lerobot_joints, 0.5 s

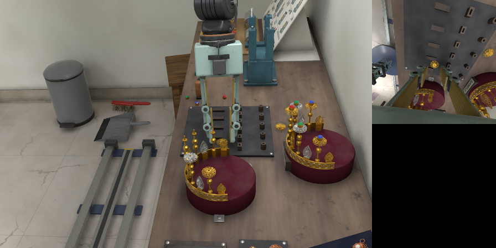R joints -45 56 100 -23 38 -30, 600 455 47, 2 -31 -95, 100 8 0, 42. Torso joints 229. Camera 657 -476 730, -13 81 -57, 99 11 -8
{"j1.pos": -44.9, "j2.pos": 56.1, "j3.pos": 100.4, "j4.pos": -22.7, "j5.pos": 37.6, "j6.pos": -30.2, "grip.pos": 24, "t1.pos": 229.1}

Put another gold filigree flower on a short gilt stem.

{"j1.pos": -44.8, "j2.pos": 56.9, "j3.pos": 100.5, "j4.pos": -23.1, "j5.pos": 36.5, "j6.pos": -29.7, "grip.pos": 1, "t1.pos": 229.2}
